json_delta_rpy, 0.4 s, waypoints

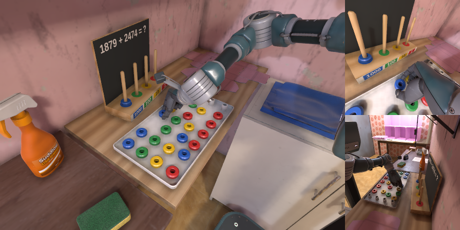R 521 39 20, 27 25 -93, 68 -73 0, 17, tips 15 24 124, 15 69 125, 6 43 72, -10 40 63, -21 39 57. Camera 170 425 457, 48 -59 -65, -74 -67 6

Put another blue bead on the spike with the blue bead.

{"arm": {"position": {"x": 11.1, "y": 5.1, "z": 40.9}, "grip": 0.02, "thumb": {"thumb_x": 0.8, "thumb_y": 9.4, "thumb_z": -1.9}, "index": {"index_x": 0.9, "index_y": -9.0, "index_z": -2.1}, "middle": {"middle_x": 0.0, "middle_y": 0.0, "middle_z": -4.0}, "ring": {"ring_x": 0.0, "ring_y": 0.1, "ring_z": -3.6}, "little": {"little_x": 0.1, "little_y": 0.8, "little_z": -3.4}}}
